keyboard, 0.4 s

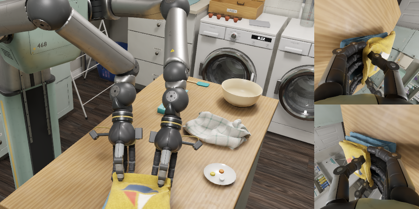R -60 642 713, 5 72 -69, 13 69 72, 5, tips 0 -10 143, 23 10 145, 0 13 146, -23 11 145. L 50 645 701, -13 73 -67, -5 -68 -73, 5, tips 0 10 143, 23 -9 145, 0 -13 146, -23 -10 145. Base. Camera 708, 3 50 87, 100 -6 0

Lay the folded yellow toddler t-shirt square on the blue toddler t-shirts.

R> a1 f1 w11 k1 x5 L> a1 f1 w10 k1 x5
